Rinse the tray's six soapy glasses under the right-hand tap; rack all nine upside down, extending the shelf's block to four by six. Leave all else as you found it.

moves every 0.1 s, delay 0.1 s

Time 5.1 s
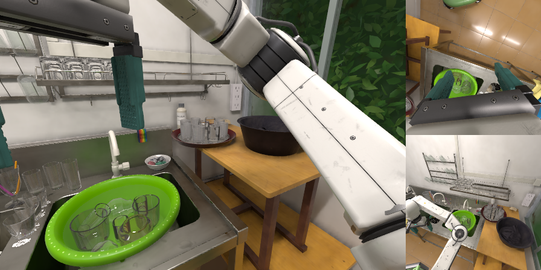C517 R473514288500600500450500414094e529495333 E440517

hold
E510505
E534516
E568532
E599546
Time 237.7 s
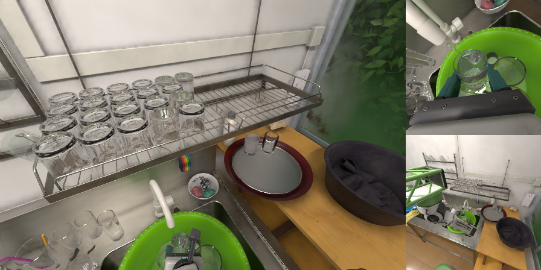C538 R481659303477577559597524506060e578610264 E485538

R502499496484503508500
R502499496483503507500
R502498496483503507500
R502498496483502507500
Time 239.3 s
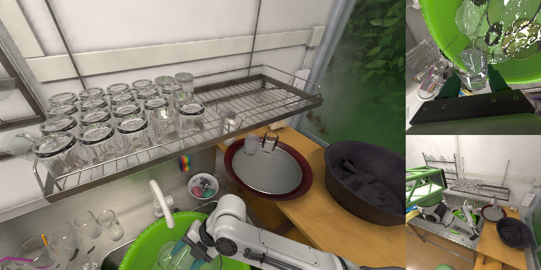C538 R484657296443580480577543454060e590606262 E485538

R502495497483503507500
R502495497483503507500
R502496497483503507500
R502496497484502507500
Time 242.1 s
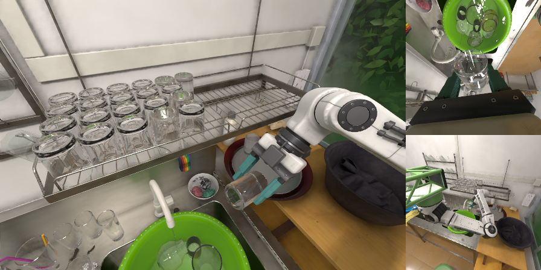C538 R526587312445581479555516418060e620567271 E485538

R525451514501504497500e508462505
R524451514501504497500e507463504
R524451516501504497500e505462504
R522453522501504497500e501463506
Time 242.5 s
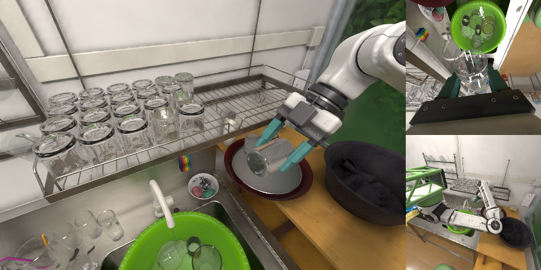C538 R536566318448584484551515415060e624551273 E485538

R520457530501504498500e495466510
R515465539502504498500e489470515
R510475547502505499500
R504485553503505500500
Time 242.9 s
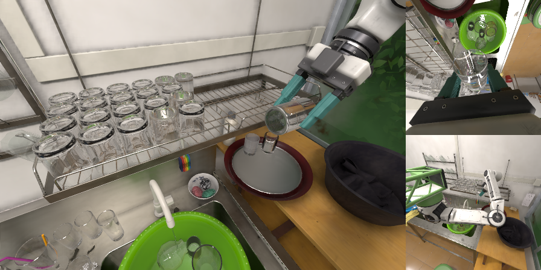C538 R545549330450586488546515413060e622536277 E485538

R499495557503504500500e472489525
R496501558503503501500e469488526
R495506557502503501500
R496514553501503500500
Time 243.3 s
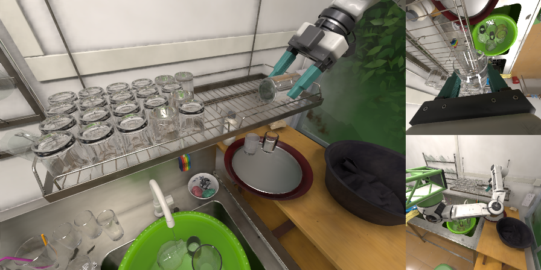C538 R545544353449586493542518411060e611530288 E485538

R496527544499503499500
R497534532498502498500
R498533518498501498500e483507510
R499527508498501498500
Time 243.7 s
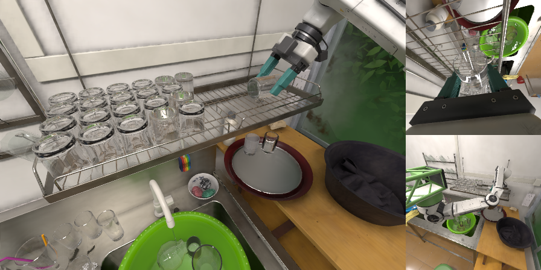C538 R544554372449586494539516409060e596530297 E485538

R500520502
R500514500500500500510
hold
hold
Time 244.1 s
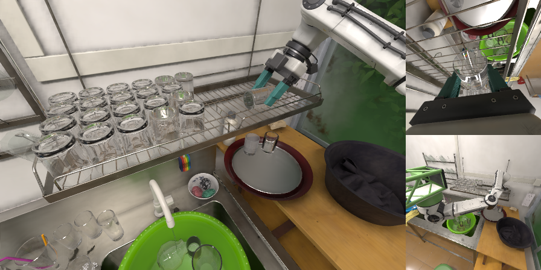C538 R543563374451587492538514409060e595534298 E485538

hold
R500500500
hold
hold
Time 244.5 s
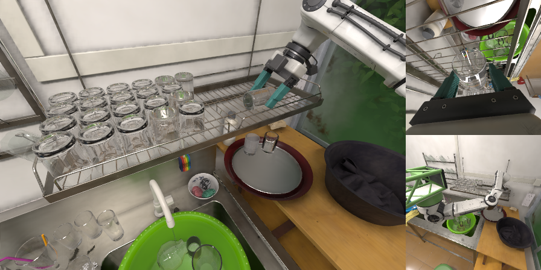C538 R543563374451587493538514409070e595534298 E485538

hold
hold
R500500500501501495500
R499501499502501489500
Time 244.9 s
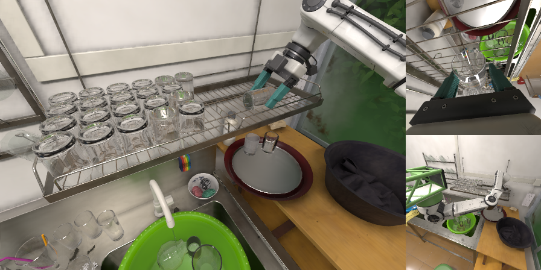C538 R543563374451587492538514409070e595534298 E485538

R498500499504501484500
R499500500504502481500
R499500500504502481500
R499501499505502481500e493485503
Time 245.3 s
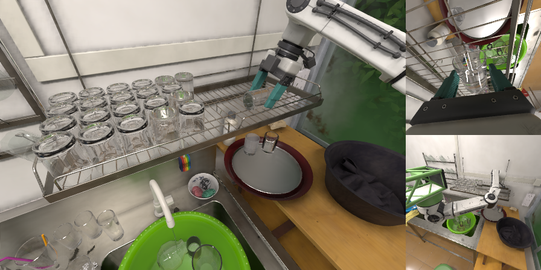C538 R543564374470595497539510408070e593530299 E485538

R499501499505501481500
R499500499505501481500
R499500500505501481500
R499499500506501481500e487487503
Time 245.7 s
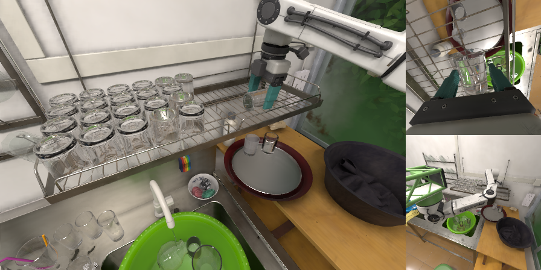C538 R542565374497600505539505408070e589526300 E485538

R499499500506501481500e486480502
R500499500506501481500e485478501
R500499500506501481500
R500500499506500481500
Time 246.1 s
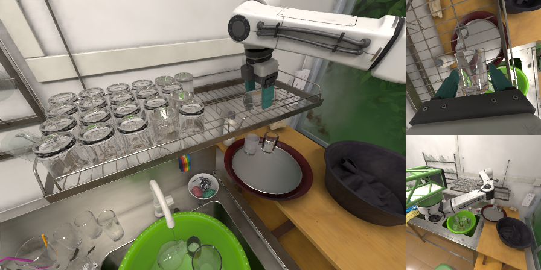C538 R542564374525596513539503408070e583518301 E485538

R499498499507500481500e482484502
R499498499507500481500e480481501
R500498500507500482500
R500499500507500483500
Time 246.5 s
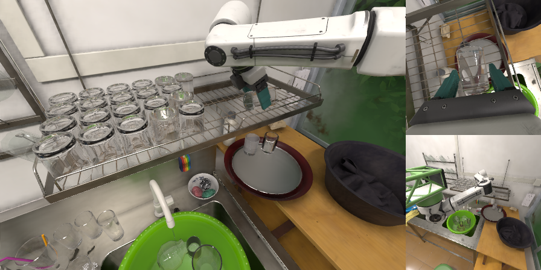C538 R542564374550584522539501408070e575512302 E485538

R500498500506500485500
R499498499504500488500
R499499499502500493500
hold
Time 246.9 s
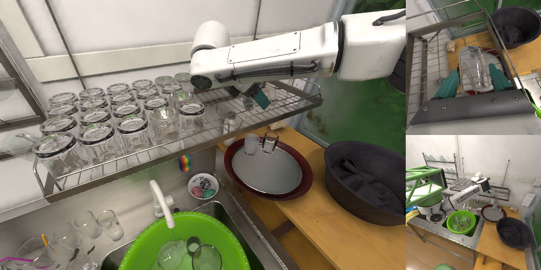C538 R542563374567569528539500408070e569512303 E485538

hold
R500500500500500500460
R500500500500500500460
R500500500500500500460
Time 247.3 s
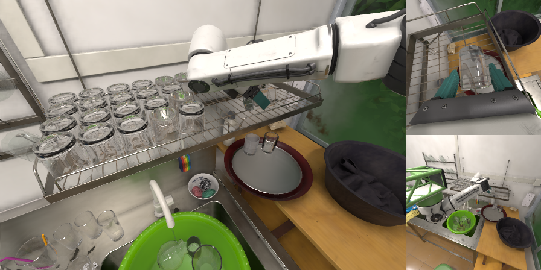C538 R542563374568567529539500408070e568512304 E485538

hold
R501500500500500500460
R500499500500500500490
R500499499500500500490
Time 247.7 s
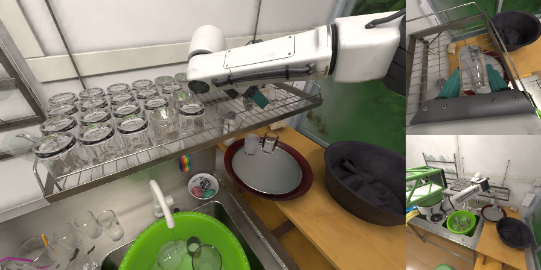C538 R542563374569567529539500408059e568512304 E485538

R500499499500500500490
hold
hold
hold
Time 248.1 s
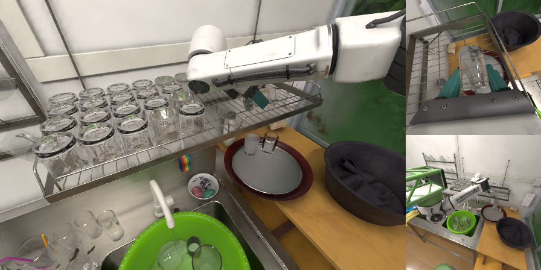C538 R542563374568567529539500408059e568512304 E485538

hold
hold
hold
R500495499499502505500
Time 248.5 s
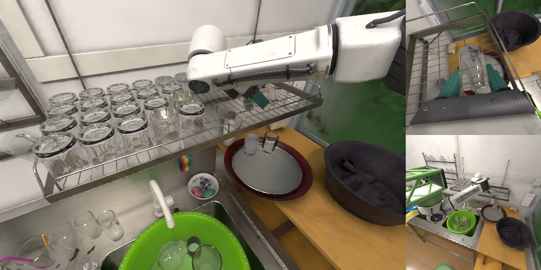C538 R542563374568567529539500408059e568512304 E485538

R499490498497503510500e505491497
R499485497495504514500
R497483496494505516500
R496483497494506518500
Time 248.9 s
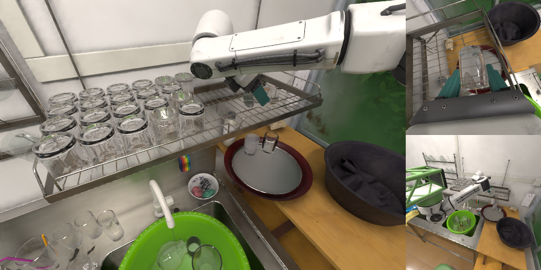C538 R541560373561576523535500407059e570509302 E485538

R494485498495506518500
R493487498496506517500
R492490499496506517500
R489492500497507518500
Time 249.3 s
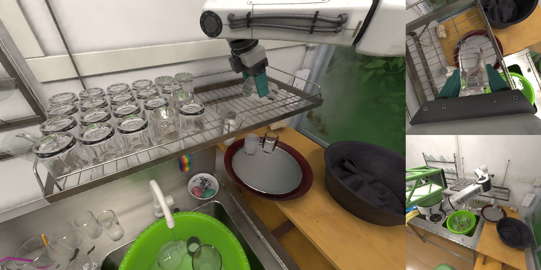C538 R539554372541591513527501404059e574508301 E485538

R488494501498507518500e505500499
R487495501498507518500
R487495501498507518500
R487495502498507518500
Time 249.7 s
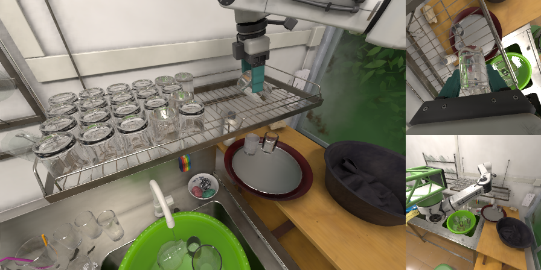C538 R534551372516598506516503401059e576509301 E485538

R487494502498507517500
R486494502498507517500
R484496502498507518500e508506499
R482497501499507518500
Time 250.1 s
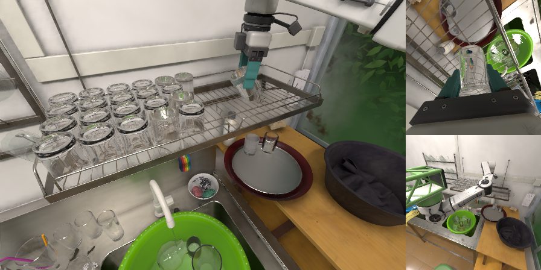C538 R528549373491600502505503400059e578512301 E485538

R479498500500508517500
R474501500500508517500
R471503500501509518500
R468505499501509518500
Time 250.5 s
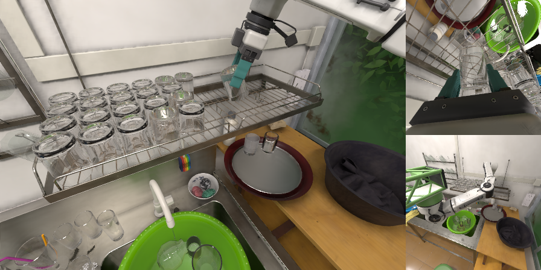C538 R519549374467594504493502400059e583516301 E485538

R466506499502509517500e512520499
R463508499503509516500e511520498
R464509499503509516500e509523499
R469507498502508514500e507523499
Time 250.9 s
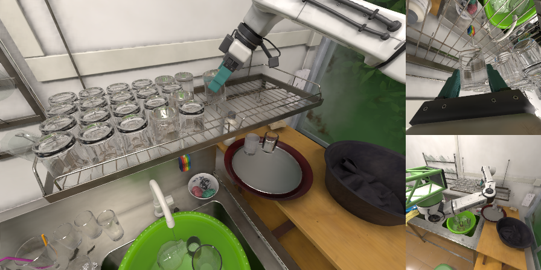C538 R505552374446583513479501402059e588525300 E485538

R476505498502506511500e504517500
R486502499
R496501500501501502500
R500498500
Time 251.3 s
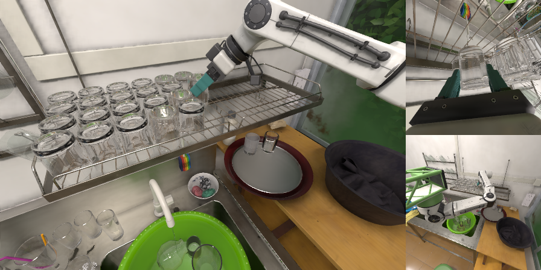C538 R495554373435574520471500404059e590531300 E485538

hold
hold
hold
hold
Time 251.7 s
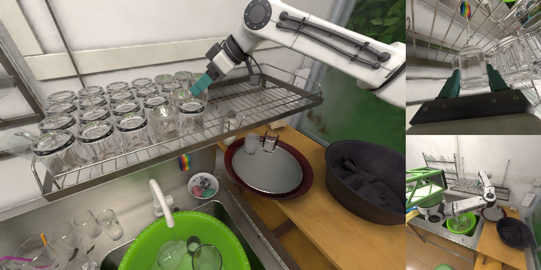C538 R495553373435573520471500404059e590531300 E485538

R500500500
hold
hold
hold
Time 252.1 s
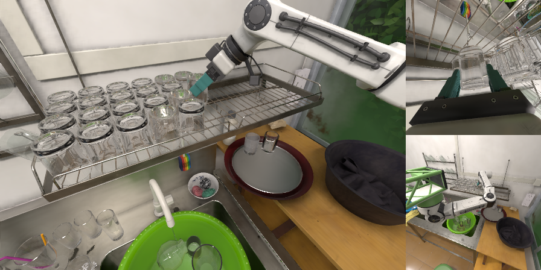C538 R495554373435573520471500404059e590531300 E485538

hold
R496503500
R492506499
R492506499
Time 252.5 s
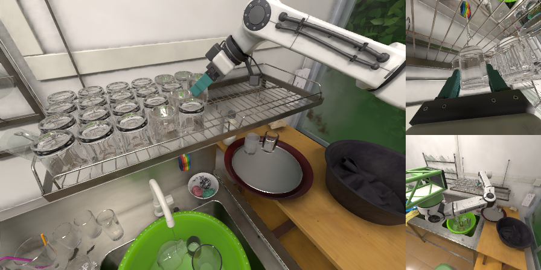C538 R494554373435573520471500404059e589532300 E485538

R495505500500500500510
R498503500500500500507
hold
hold
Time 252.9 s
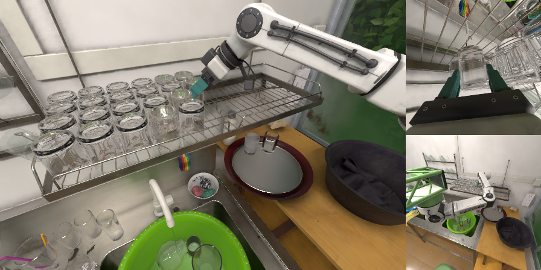C538 R492557373435573520471500404059e588533301 E485538

hold
R500499500
hold
hold
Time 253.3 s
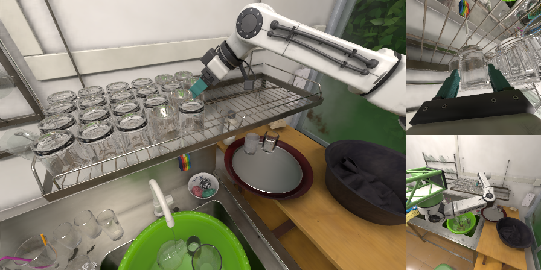C538 R492556373435573520471500404066e588533301 E485538

hold
hold
R508488497
R517477494500500500510
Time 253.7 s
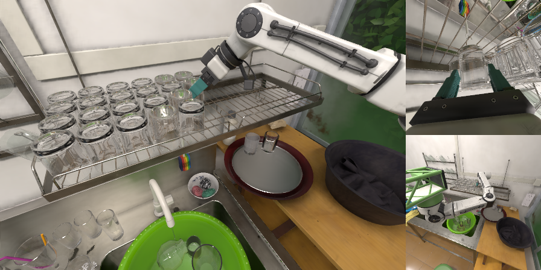C538 R491556373435573520471500404066e588533301 E485538

R524474488500498498500
R527479480500495496500e521484489
R532487470500491492500e525483486
R537494461499488489500e526485484
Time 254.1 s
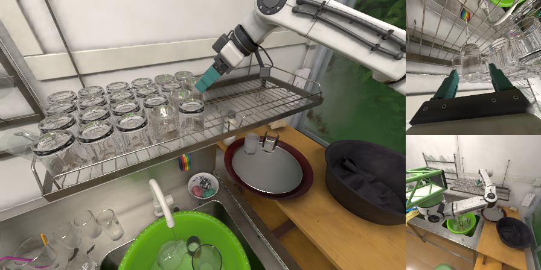C538 R500547368436575518474501404075e595528298 E485538

R539499456499486488500e527488482
R539501455499486487500
R539500455500485487500
R539501456499485487500e524490480
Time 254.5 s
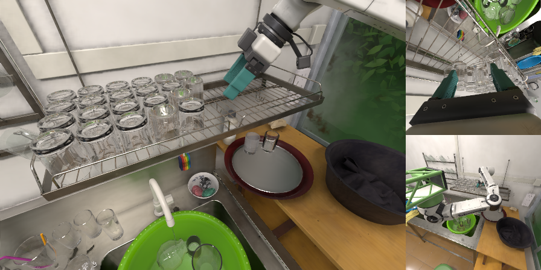C538 R516545351447585507492504400076e606522290 E485538

R539503459500485487500e522488480
R538506462500486486500e519488481
R535512467501487485500
R532515472502487485500
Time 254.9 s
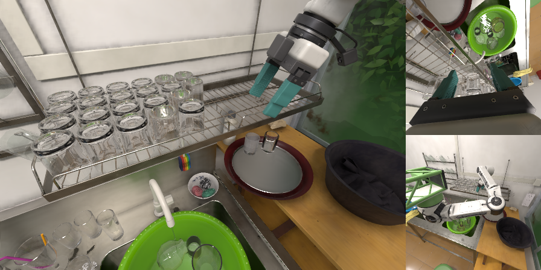C538 R533547334464593499514504401076e616519281 E485538

R529520479504488485500
R526523484505489484500
R523527490505490484500e506498493
R521531495506491484500e504498495
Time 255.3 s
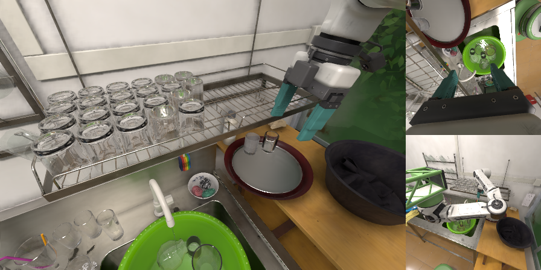C538 R545555325485599500531504405076e621518276 E485538

R518534500508492485500
R516535504509492485500
R515536505508492485500
R514536505508492484500
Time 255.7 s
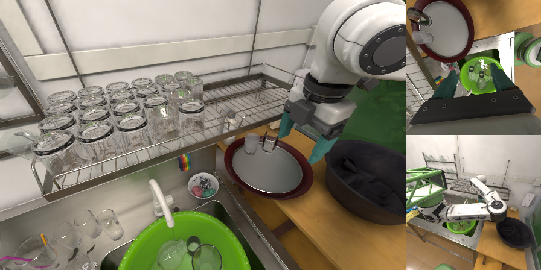C538 R553569324507599510544506410076e623519275 E485538

R514535505509492484500
R514535505509492485500e495506506
R514535505509492485500
R512534507509492485500
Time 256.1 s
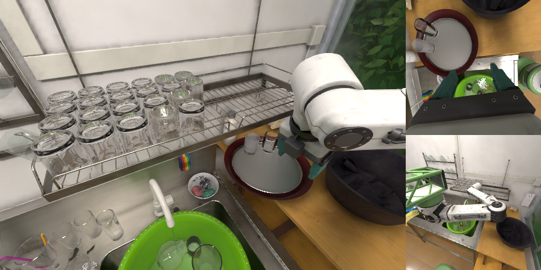C538 R559585326527593524555505417076e621523277 E485538

R508534512510492485500
R502533518510492486500
R494531525510491487500
R487529532511491487500
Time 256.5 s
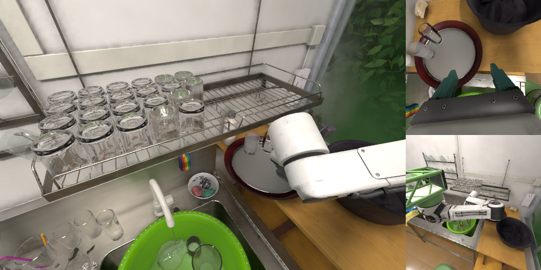C538 R563599331543581540566502425076e616529283 E485538

R479526538510491489500
R473522543510491491500
R470519544509492492500
R469518545509492493500e457515522
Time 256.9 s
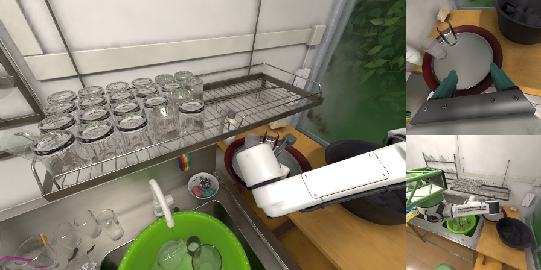C538 R555611347549567556575501434076e602537294 E485538

R469517545509492494500e459513518
R472516546508492494500
R483514548507494495500e473521507
R496512550505495497500e485528501
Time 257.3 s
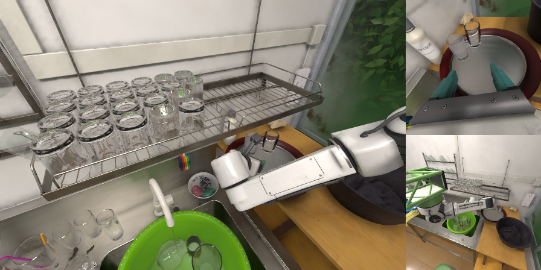C538 R542618366548554569582500443076e584543302 E485538

R507509542503497499500e496528497
R513506531e502520496
R510502517500500500500e503509497
hold
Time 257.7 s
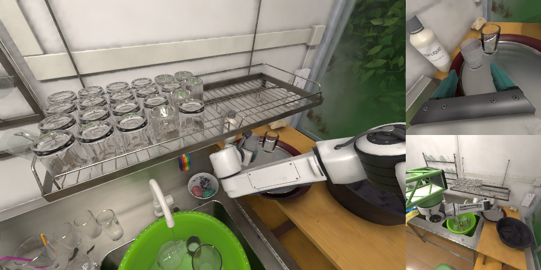C538 R543623383547548574585500447076e580554302 E485538

hold
hold
hold
hold
